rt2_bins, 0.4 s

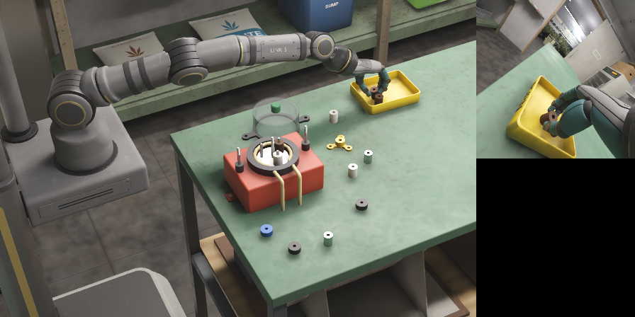R 757 -128 29, 23 -6 -97, 94 -25 24, 14, tips 12 24 104, 20 51 105, 6 51 106. Base. Camera -146 -1448 1173, 28 70 -65, 91 -41 -5

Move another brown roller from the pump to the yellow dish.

0 128 128 128 128 128 128 212 128 123 129 128 130 129 128 130 129 128 128 128
